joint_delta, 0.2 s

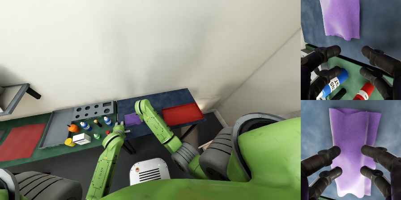R joints -28 -31 68 68 137 109 -8, 461 -32 82, 30 0 -95, -95 -1 -30, 29, tips 18 -22 146, 18 23 147, -18 22 147, -18 -22 146. L joints -21 -54 43 112 9 -79 45, 393 135 82, 59 0 -80, -80 -1 -59, 29, tips 18 22 147, 18 -23 146, -18 -23 147, -18 22 147. Torso joints 798. Base. Head -11 54. Camera 102 -14 785, 57 -11 -81, -20 -98 0

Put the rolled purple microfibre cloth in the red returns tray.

R521596523379485609425501t500500500m500500500 L545510509524583401477501t500500500i500500500m500500500r500500500 B500500500
